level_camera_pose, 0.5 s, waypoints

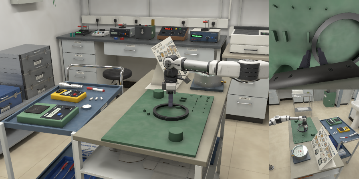R 177 601 1413, 0 100 -1, -9 -1 -100, 25. Base. Camera 632, -1 35 94, 100 2 0
R544650603500600499491499400025 B500500500

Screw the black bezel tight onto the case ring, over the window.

R544650603500600500491500400000
